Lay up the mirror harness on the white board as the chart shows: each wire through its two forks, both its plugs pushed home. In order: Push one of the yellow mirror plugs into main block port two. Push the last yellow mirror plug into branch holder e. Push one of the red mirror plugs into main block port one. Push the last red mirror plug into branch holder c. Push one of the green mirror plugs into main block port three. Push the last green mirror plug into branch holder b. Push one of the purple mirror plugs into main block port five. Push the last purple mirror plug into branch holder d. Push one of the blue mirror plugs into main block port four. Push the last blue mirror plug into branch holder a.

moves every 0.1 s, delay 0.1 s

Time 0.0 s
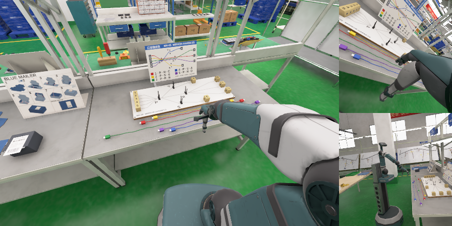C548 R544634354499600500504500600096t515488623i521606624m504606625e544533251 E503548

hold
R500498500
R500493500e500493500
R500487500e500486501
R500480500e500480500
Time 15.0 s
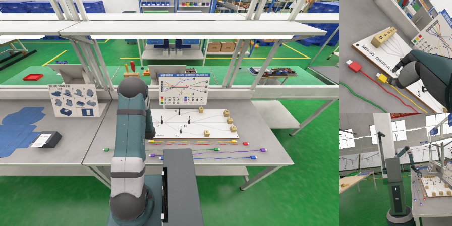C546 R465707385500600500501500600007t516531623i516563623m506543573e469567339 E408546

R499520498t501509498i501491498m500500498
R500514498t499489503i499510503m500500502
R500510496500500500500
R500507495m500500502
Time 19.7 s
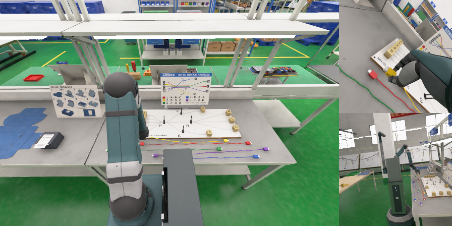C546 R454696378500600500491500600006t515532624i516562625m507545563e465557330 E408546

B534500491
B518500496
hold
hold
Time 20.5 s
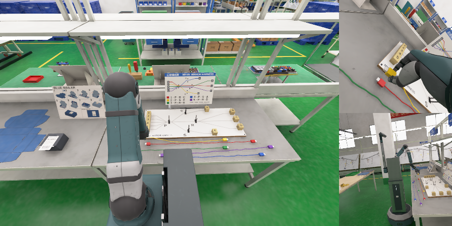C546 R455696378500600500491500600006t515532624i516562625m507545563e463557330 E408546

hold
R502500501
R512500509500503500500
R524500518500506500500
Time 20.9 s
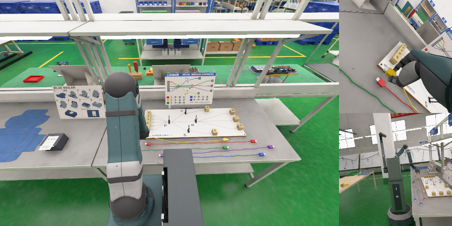C546 R456696379500600500492500600006t515532624i516562625m507545563e463558330 E408546

R536500526500509500500
R543500531500510499500
R547500533500510499500
R548499534501510499500
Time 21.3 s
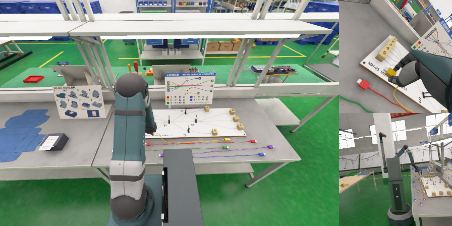C546 R470696390500600500504500600006t515532624i516562625m507545563e470560332 E408546

R548499534501509499500
R548500534501508499500
R548500533500508499500
R548499533501507499500
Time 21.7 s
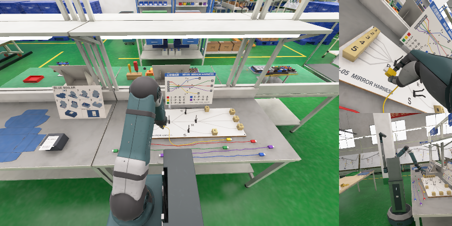C546 R489696405501600500517500599006t515532624i516562625m507545563e479564336 E408546

R547499534501506499500
R542500536501505499500
R529500539
R512500539500500499500
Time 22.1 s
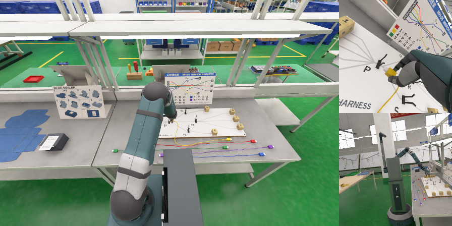C546 R507696420502600500525500597006t515532624i516562625m507545563e487572339 E408546

R489500535500496499500
R471501528501494500500
R460502516501493500500
R458505505501492500500
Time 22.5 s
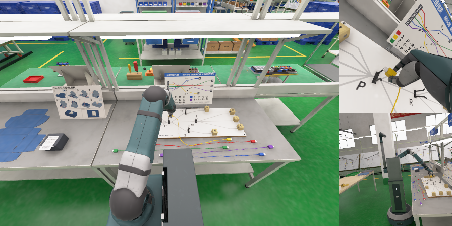C546 R501696433502600500520500598006t515532624i516562625m507545563e486579344 E408546

R466516500501494500500
R476526500500496500500
R480526504500497500500
R477518509500496500500
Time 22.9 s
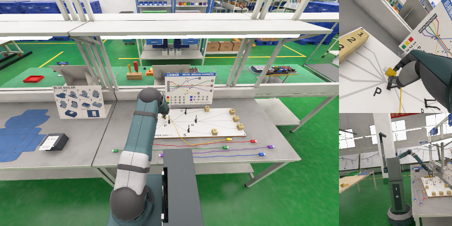C546 R489704434502600500512500599006t515532624i516562625m507545563e480583348 E408546

R468509515501494500500
R460504518500493500500
R461506516500494500500
R467510511500495500500
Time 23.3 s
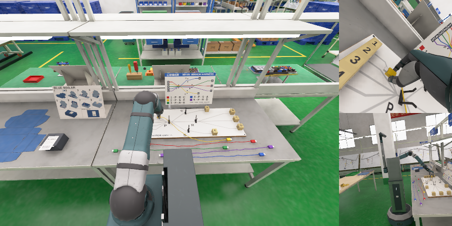C546 R475708440502600500503500600006t515532624i516562625m507545563e474590351 E408546

R475510504501496500500
R482507501501497500500
R490503500
hold
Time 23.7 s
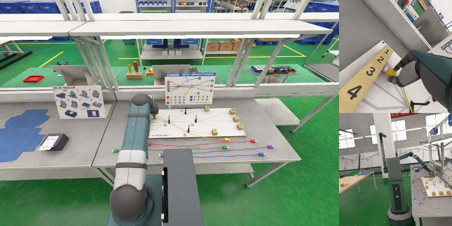C546 R466712442502600501498499600006t515532624i516562625m507545563e469594353 E408546

hold
R499500500
hold
R499500500
R499500500
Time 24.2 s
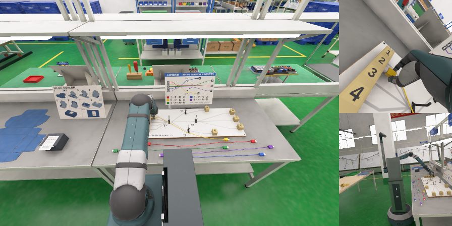C546 R466712442502600501498499600006t515532624i516562625m507545563e469595353 E408546

R497500500500499500500
R496500500
R495499500
R495499500
